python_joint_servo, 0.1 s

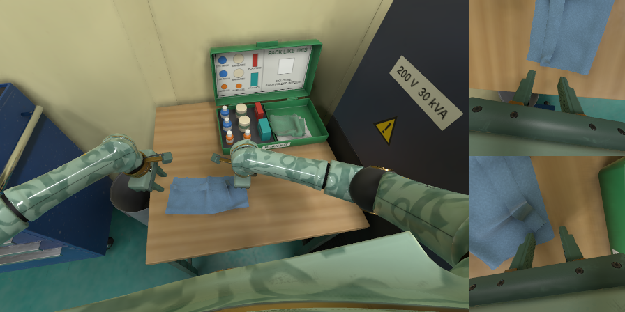R joints 39 20 -70 80 53 -85 8, 448 -106 24, 25 -2 -97, 94 -24 25, 40. L joints 48 34 -73 86 79 -77 -33, 456 154 75, 10 -20 -98, -96 23 -14, 38. Torso joints 442. Base. Head -11 56. Camera 105 -14 687, 55 -11 -83, -20 -98 0
right.servo_j([0.674, 0.348, -1.221, 1.396, 0.918, -1.491, 0.132])
right.gripper.move(0.040)
left.servo_j([0.840, 0.595, -1.273, 1.500, 1.383, -1.348, -0.584])
left.gripper.move(0.038)
torso.move(0.442)
base.move(0.000, 0.000, 0.000)
head.move(-0.199, 0.980)

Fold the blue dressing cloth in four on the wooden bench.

right.servo_j([0.667, 0.367, -1.220, 1.416, 0.919, -1.508, 0.143])
head.move(-0.198, 0.980)
